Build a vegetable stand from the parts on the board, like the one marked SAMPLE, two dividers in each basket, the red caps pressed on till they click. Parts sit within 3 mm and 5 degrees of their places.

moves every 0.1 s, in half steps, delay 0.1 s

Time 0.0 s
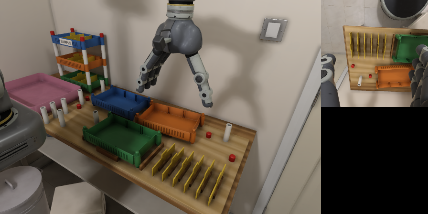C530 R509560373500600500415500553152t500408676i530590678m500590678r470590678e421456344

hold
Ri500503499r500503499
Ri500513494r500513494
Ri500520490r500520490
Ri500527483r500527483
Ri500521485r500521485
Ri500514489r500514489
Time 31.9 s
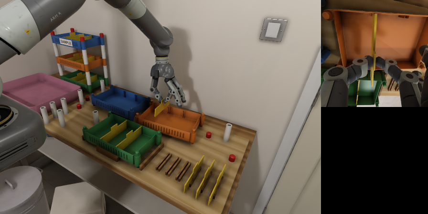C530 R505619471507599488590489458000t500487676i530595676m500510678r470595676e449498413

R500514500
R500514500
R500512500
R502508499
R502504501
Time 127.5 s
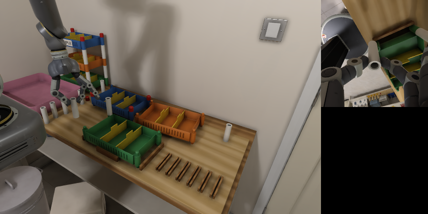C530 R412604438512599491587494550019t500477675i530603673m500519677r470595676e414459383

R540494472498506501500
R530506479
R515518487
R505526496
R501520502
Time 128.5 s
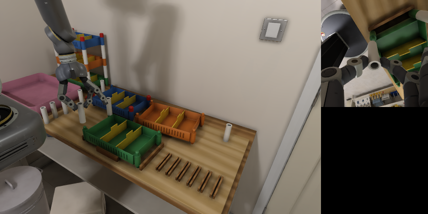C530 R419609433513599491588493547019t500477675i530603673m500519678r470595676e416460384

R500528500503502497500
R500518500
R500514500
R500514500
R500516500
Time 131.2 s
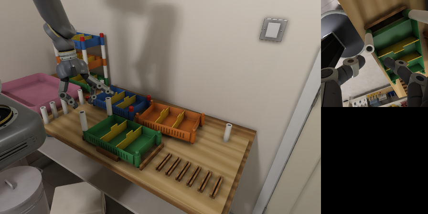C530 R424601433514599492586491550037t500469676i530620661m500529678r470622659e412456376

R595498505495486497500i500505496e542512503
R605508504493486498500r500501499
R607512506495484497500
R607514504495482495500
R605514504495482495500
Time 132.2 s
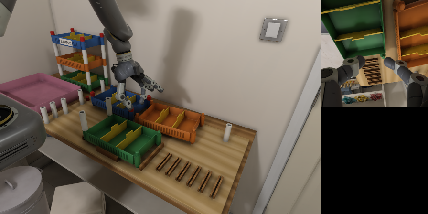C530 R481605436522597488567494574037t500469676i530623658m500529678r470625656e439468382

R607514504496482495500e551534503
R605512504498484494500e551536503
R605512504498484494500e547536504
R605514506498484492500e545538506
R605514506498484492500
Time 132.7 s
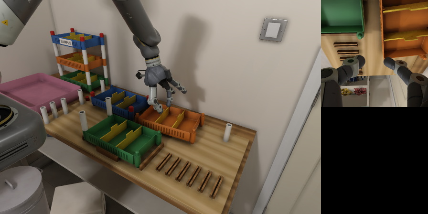C530 R511609437528595489554494584037t500469676i530623658m500529678r470625657e453479383

R605512506498482492500
R605512506498482492500
R605514506498484494500
R605514506498484494500
R605512506498484492500
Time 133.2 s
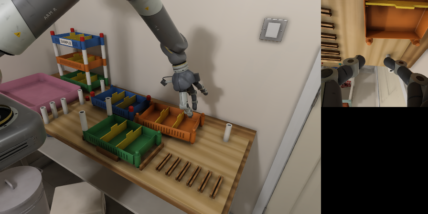C530 R538613438533594490541495591037t500469676i530623658m500529678r470625657e463490384

R604512507500482492500
R604514507500482492500e543566496
R603516505500484492500
R591522506500486494500
R572528507500488494500
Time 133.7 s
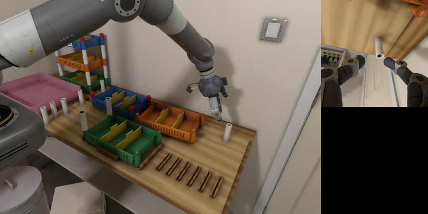C530 R570617439540592494525495597037t500469676i530623658m500529678r470625657e477512385

R547532506501492496500
R524530504501496496500
R509518504
hold
R499498502
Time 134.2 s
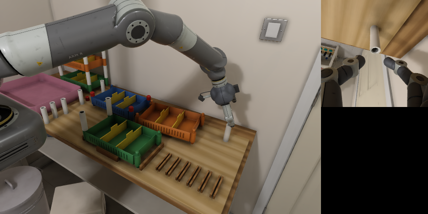C530 R580624440542591496520495598037t500469676i530623658m500529678r470625657e480521386

hold
hold
hold
R500522500
R501542502498498501500
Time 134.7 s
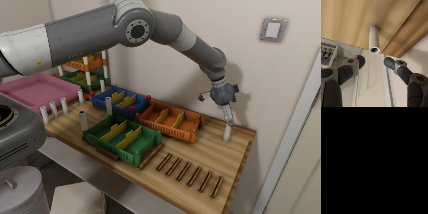C530 R579626440543590496520495598037t500469676i530623658m500529678r470625656e480522387

R499546502t500503500i500500499m500495499r500498502
R499534504500500500500i500501499m500497500r500499500
R499522502t500502500m500497500r500499501
R500514500t500505499i500501499m500493498r500496503
Rt500501500i500503497m500498500r500501500
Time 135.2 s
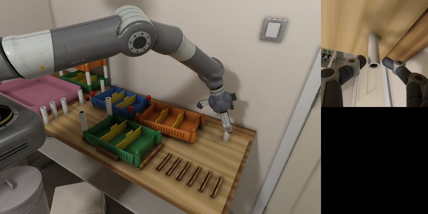C530 R579635440542591496519496598030t500472675i530621660m500525677r470623658e481528388

Rt500505499i500501499m500494499r500497502
Rt500501500i500504496m500500501r500502498
Rt500504499i500502498m500495499r500498502
Rt500503501i500505496m500499501r500503498
Rt500500501m500502501
Rt500501500i500504496m500497499r500500499
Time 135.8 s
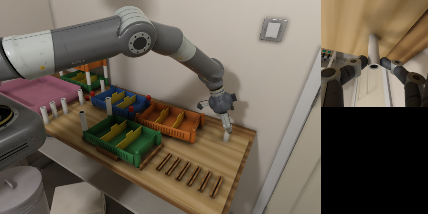C530 R579635440542590496519496598023t500475675i530620661m500521678r470624658e481528388

Rt500504498i500499501m500490496r500496503
Rt500507497i500494505m500486495r500493506
Rt500507497i500493506m500489496r500492506
Rt500508498i500492506m500489497r500492506
R500500500i500493505r500492506
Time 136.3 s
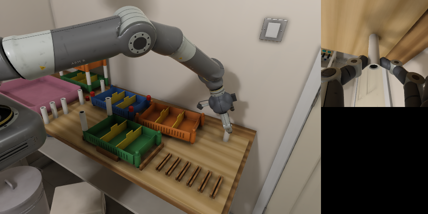C530 R579635440542591496519496598020t500476675i530615665m500519677r470616664e481528388

Rt500508498i500496503r500492505
R500498500i500499501m500488496r500492505
R500486500t500509498m500487496r500492505
R498472499r500492505
R484460496r500492504
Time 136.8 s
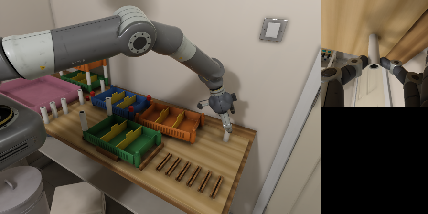C530 R579633440542590496519496598020t500476675i530608670m500519677r470604672e480525388

R467456495
R448450494t500508497r500496502e481424478
R433448490m500488496r500496502
R422446486
R413446487t500507497
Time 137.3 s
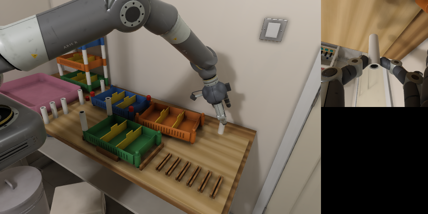C530 R567619438543590496519495598020t500477676i530608670m500520678r470596676e473503383

R411446487r500499500
R411448485
R408456484t500508497m500487495
R403464485
R399478487
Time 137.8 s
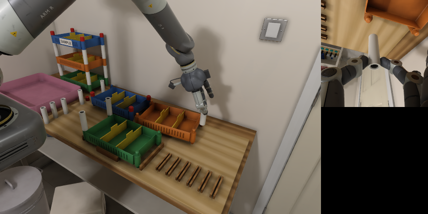C530 R542606434543590496519495598020t500477675i530608670m500519677r470594676e457481379

R399488487e449452489
R398494485
R400494484
R407496486
R418500488
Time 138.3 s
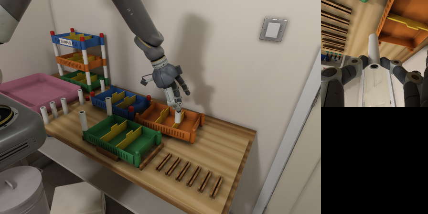C530 R514603430543590496519495598020t500477675i530608670m500519677r470594676e442468377

R433506490
R448512494
R470522498
R491528498
R500520500
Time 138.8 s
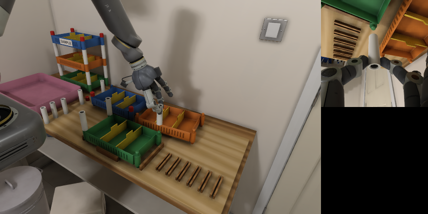C530 R499606428543590496519495598020t500477675i530608670m500519677r470594676e438467379

hold
hold
hold
R502516499501500502500
R502530501503500503500
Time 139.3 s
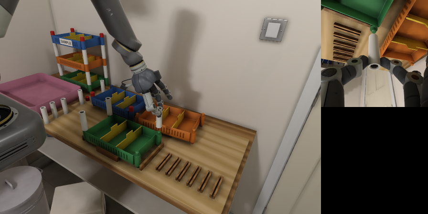C530 R500608428542591496519495598020t500477675i530608670m500519677r470594676e439468380

R501528502
R500518500
R499514498
R500514500
R500516500e512508505
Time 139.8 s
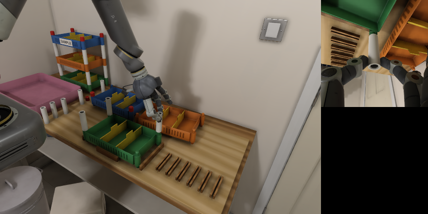C530 R500614428541591497519495598020t500477675i530608670m500519677r470594676e442470382

R500516500e512508505
R500512500e508508506
R498510501e504506505
hold
hold
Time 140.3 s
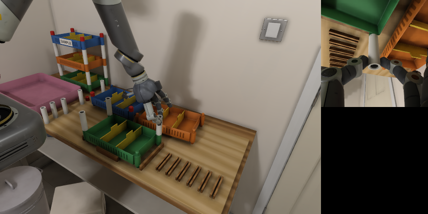C530 R500618428541591497519495598020t500477675i530608670m500519677r470594676e444472384

hold
Rt500506498m500490497
Rt500502499m500497499
R500498500t500499500m500501500
Rt500498500m500502500
Rt500497500m500503500
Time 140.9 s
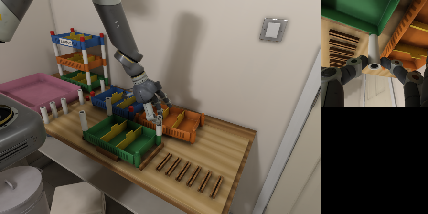C530 R500618428541591497519495598023t500475675i530608670m500521678r470594676e444472383

Rt500497500
Ri500501499m500502500r500502499
Rt500499500i500508494m500502500r500515492
R500498500t500496500i500512491m500505500r500520489
R500484500i500511492m500505500r500520488
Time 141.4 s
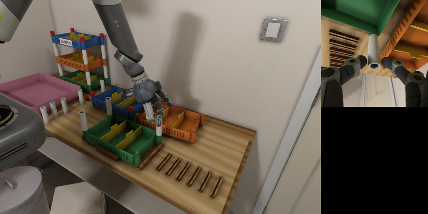C530 R500618428541591497519495598030t500472675i530615665m500525678r470607670e444472383

R500466500i500509493m500504500r500516489
R495444505i500505495r500511492
R491432513501504502500i500504496r500506494
R483440528502508506500m500501500
R472456543501510510500r500504497
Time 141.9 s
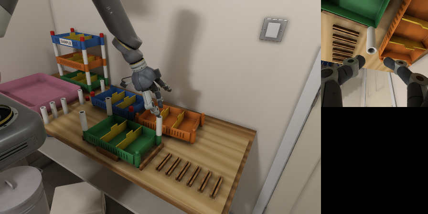C530 R497603431539592497522494597037t500469675i530624658m500529678r470620661e437466377

R459478561502514514500r500503497
R447498577505518517500r500505496
R442510584507518517500r500502498e526526532
R441512587507518517500e529530536
R441512585507520519500
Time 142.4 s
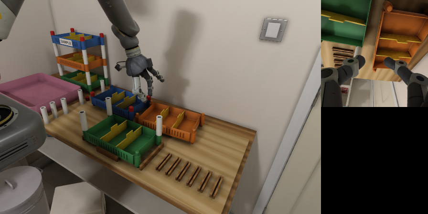C530 R483602452525597496538494592038t500469675i530624657m500530678r470624657e441470384

R441512585509520518500
R441514585511520516500
R441512585511520516500
R441512585511520516500
R441514585513518515500
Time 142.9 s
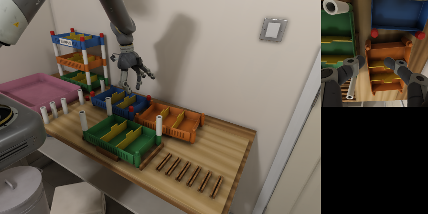C530 R466606476509600501557495582038t500469675i530624657m500530678r470625657e445479397

R441514585513518515500e514536536
R441512585513520515500
R441512585514520515500
R438512584516520514500
R440512583516520514500
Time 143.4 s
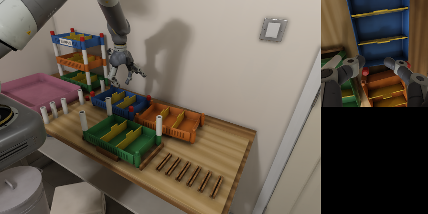C530 R448609500496599512572495569038t500469675i530624657m500530678r470625657e446489408

R440514583516518512500
R440514583516518512500
R438514584518520512500e491534536
R441512585517520510500
R441512585517520510500
